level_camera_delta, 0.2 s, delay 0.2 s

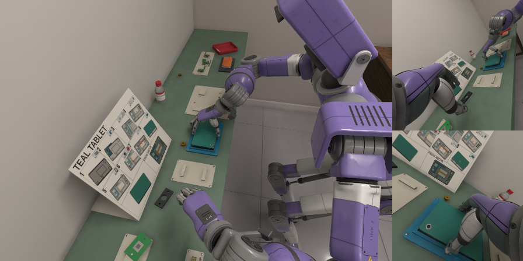R 26 688 648, -2 100 -7, -98 0 22, 89, tips 14 -6 124, 21 99 126, 4 97 125, -12 98 122. L -11 567 259, -22 91 35, 49 41 -77, 51, tips 16 -14 125, 21 -80 125, 4 -80 125, -12 -80 122. Base. Camera 714, -2 72 69, 100 2 0

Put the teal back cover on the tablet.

R500504500500500500485t500512502i500494501m500498500r500496500 L500500500500500500501t500500500i500499500m500500500r500500500
